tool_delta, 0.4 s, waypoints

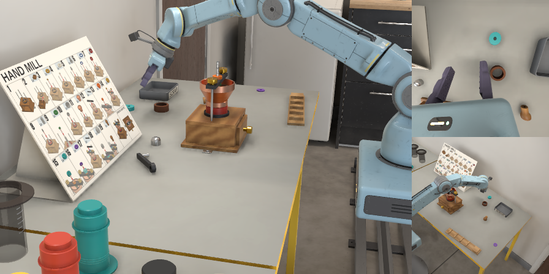R -172 437 1681, -52 86 -2, -4 0 100, 50. Base. Camera 1312, 1 35 94, 100 -2 0

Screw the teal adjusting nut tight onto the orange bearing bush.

R503566580481519525500 B500500500
